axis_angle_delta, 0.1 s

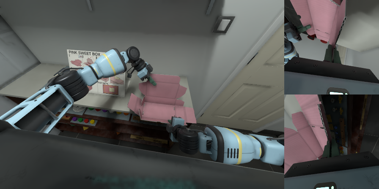R 407 -111 866, 69 16 -71, -72 0 -70, 3. L 578 6 1008, -10 -65 -75, 99 -1 -12, 3. Base. Head 9 49. Camera 120 12 1418, 65 10 -75, 15 -99 0

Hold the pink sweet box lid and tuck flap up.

right position: 0.0 0.0 0.0; rotation: 0.93 -0.30 0.21 0.3; gripper: 0.0
left position: -0.1 0.0 -0.2; rotation: 0.11 -0.65 -0.76 0.3; gripper: 0.0
base: 0.0 0.0 0.0
